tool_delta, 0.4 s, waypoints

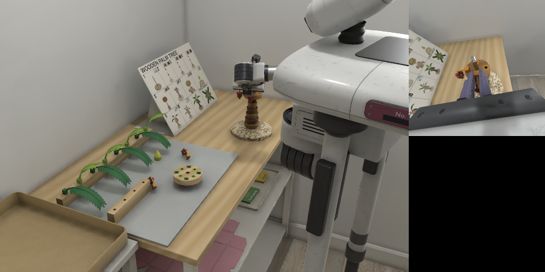R 173 577 1484, 21 56 80, 97 1 -26, 11. Base. Camera 774, 0 46 89, 100 1 0

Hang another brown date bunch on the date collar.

R496500503500500500489
